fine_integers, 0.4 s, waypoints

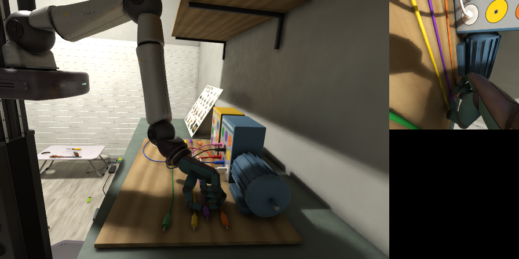R 597 -235 840, 9 -74 -67, 99 12 0, 9, tips 17 30 106, 18 64 108, 6 44 74, -10 40 66, -22 39 59. Base. Camera 557 -652 1154, 0 97 -26, 100 1 6
59750,-23479,84011,16030,18109,-7211,872,1731,3033,10634,1757,6437,10763,611,4372,7392,-972,3994,6605,-2163,3933,5918,0,0,0

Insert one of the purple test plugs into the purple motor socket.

59754,-23402,83349,16080,18026,-7188,858,1734,3026,10635,1800,6396,10758,577,4317,7413,-972,4070,6606,-2148,3935,5926,7,0,0
